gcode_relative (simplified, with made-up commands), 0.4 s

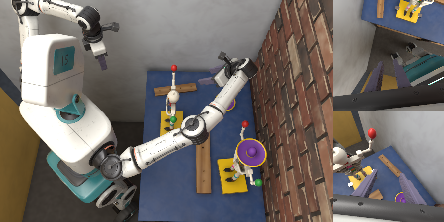R 613 -199 358, -2 59 -81, 100 4 0, 66. L 302 119 456, -1 0 -100, -39 -92 0, 30. Base. Camera -40 -561 1474, 33 30 -90, 69 -72 1

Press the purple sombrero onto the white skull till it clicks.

T1 G91 G1 X44.9 Y-17.3 Z-55.3 A1.4 B-0.1 C-16.0 S48.8
